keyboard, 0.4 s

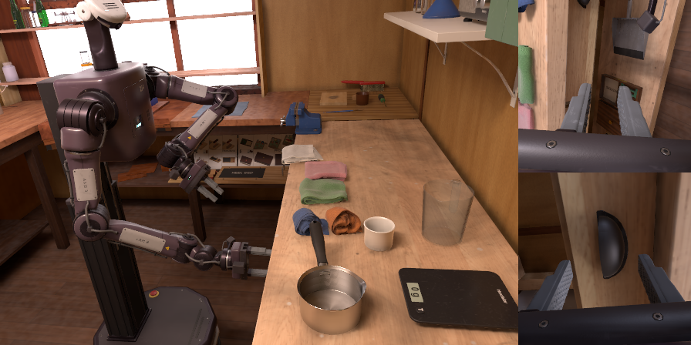R -18 751 962, 99 7 -13, 7 -100 -1, 69. L -190 602 1159, 72 65 -24, -65 76 8, 27. Base. Camera 1514, -3 42 91, 100 7 0

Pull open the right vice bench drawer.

R> d10 s3 l1 x6
